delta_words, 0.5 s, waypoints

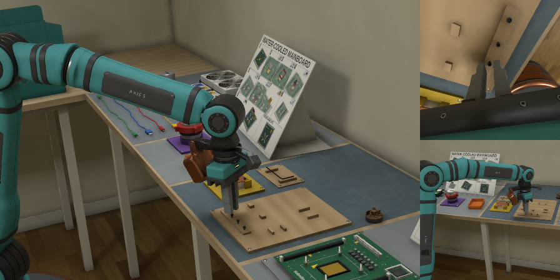R -11 728 1473, 0 100 0, -55 0 -84, 13. Camera 763, -3 35 93, 100 8 0

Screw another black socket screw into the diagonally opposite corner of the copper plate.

R down 12 away 1 tipaway 0
